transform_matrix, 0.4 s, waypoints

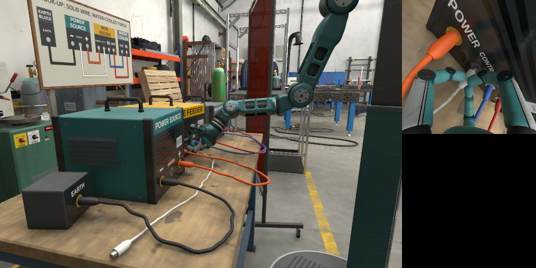R 536 283 46, 78 11 -62, 42 -82 39, 10, tips 0 -17 138, 5 3 131, -15 9 138. Base. Camera -213 1048 344, 66 -72 -22, -74 -67 -1
matrix: 0.464 0.425 0.777 0.536 0.564 -0.819 0.111 0.283 0.683 0.387 -0.620 0.046; gripper: 0.010; thumb: 0.000 -0.017 0.138; index: 0.005 0.003 0.131; middle: -0.015 0.009 0.138
base: 0.000 0.000 0.000

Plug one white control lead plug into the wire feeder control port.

matrix: 0.369 0.372 0.852 0.543 0.554 -0.824 0.120 0.285 0.746 0.427 -0.510 0.052; gripper: 0.000; thumb: 0.000 -0.006 0.132; index: 0.002 0.001 0.131; middle: -0.002 0.002 0.129
